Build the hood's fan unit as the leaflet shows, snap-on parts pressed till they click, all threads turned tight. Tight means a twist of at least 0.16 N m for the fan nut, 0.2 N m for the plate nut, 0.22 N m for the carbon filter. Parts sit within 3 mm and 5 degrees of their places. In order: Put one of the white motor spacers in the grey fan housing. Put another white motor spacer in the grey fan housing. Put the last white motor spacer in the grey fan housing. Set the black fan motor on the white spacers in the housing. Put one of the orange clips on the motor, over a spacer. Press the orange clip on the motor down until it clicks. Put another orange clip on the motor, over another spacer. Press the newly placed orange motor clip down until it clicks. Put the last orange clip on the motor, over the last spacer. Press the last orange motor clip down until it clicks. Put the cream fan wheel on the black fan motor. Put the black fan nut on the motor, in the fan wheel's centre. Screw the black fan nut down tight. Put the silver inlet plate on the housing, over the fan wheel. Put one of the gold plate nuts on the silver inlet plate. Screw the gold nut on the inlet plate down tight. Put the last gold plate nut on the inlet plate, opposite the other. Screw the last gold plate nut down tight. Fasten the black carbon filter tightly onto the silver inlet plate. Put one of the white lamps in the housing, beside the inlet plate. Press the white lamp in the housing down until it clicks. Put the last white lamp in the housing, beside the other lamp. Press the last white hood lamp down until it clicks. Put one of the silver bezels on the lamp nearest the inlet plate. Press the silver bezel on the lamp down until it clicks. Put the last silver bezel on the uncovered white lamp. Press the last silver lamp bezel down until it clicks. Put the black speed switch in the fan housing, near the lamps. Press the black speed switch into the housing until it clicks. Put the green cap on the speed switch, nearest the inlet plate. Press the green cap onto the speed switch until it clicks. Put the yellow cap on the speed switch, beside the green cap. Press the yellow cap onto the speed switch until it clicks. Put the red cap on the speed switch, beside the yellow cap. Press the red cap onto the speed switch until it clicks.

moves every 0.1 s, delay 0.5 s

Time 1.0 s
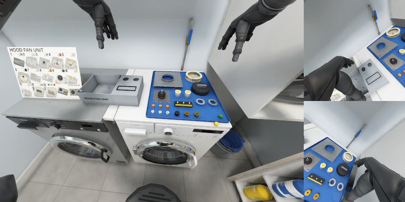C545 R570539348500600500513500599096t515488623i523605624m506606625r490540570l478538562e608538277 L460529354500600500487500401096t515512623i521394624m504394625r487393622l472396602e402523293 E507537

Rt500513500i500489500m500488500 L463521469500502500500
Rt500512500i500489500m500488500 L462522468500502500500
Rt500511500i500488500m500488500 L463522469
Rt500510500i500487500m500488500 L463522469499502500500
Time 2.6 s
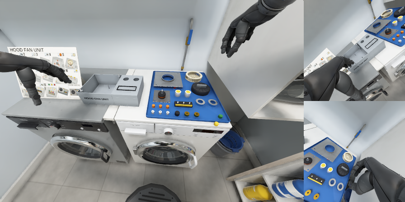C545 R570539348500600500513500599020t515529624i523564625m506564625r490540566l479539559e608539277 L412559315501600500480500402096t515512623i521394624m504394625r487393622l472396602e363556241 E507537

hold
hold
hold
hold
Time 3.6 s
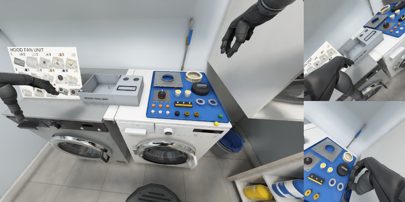C545 R570539348500600500513500599023t515528624i524565625m506565625r490540566l478539559e608539277 L404564309500600500478500402096t515512623i521394624m504394625r487393622l472396602e362560233 E507537

B500501501
B503510506
B507524516
B512538525
L493503502 B515548532
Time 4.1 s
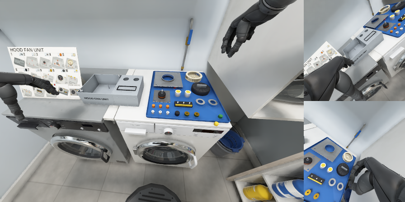C545 R570538348500600500513500599023t515528624i524565625m506565625r490540566l478539559e608538277 L404563309500600500478500402096t515512623i521394624m504394625r487393622l472396602e362560233 E507537

B515552534
B514548532
B511537524
B507523515
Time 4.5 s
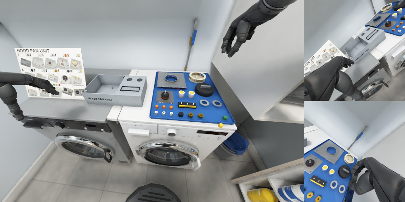C545 R570538348499600500513500599023t515528624i524565625m506565625r490540566l478539559e606539278 L404562309499600500478500402096t515512623i521394624m504394625r487393622l472396602e360560234 E507537

B504510508
B511509513
B523517527
B534528540
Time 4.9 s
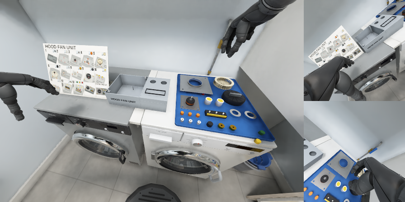C545 R571538347501600499513500599023t515528624i524565625m506565625r490540566l478539559e610538276 L405564308501600499478500402096t515512623i521394624m504394625r487393622l472396602e364560232 E507537

B541535549
B543537549
B539533546
L503496495501500500500 B530525536
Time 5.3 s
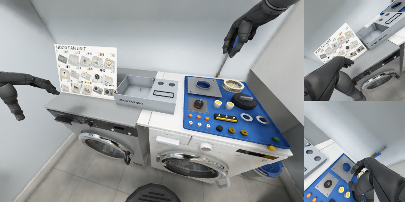C544 R571538348499600501513499599023t515528624i524565625m506565625r490540566l478539559e606539279 L404562309499600501478500402096t515512623i521394624m504394625r487393622l472396602e360560236 E507537

B518514522
hold
hold
hold
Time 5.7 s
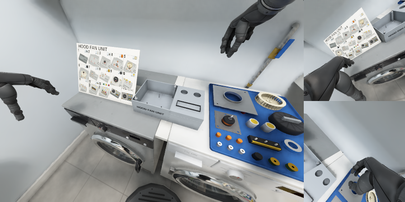C545 R570539347501600499513501599023t515528624i524565625m506565625r490540566l478539559e609538275 L404564308500600499478499402096t515512623i521394624m504394625r487393622l472396602e363560232 E507537

hold
hold
hold
hold
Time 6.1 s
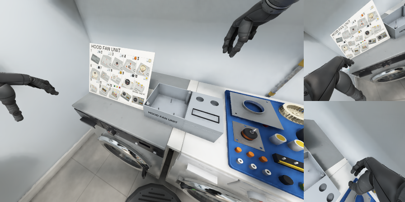C545 R571538347500600500513500599023t515528624i524566625m506565625r490540566l478539559e609538276 L405563308500600500478500402096t515512623i521394624m504394625r487393622l472396602e363560233 E507537

hold
E499500
E484499
E456497
